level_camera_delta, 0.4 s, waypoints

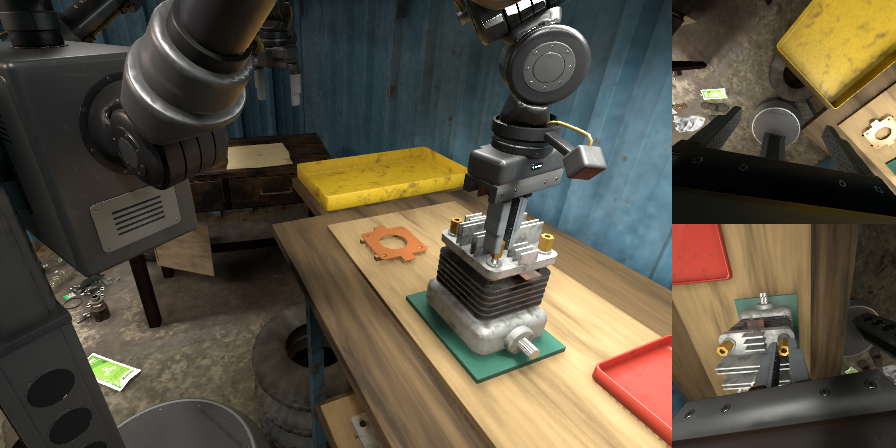R 205 256 422, 0 100 0, -87 0 -49, 13. L -147 195 1023, 0 100 0, 80 0 -61, 110. Camera 1297, 0 48 88, 100 0 0

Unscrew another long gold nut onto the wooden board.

R499480501500501500487 L500500500500500500500
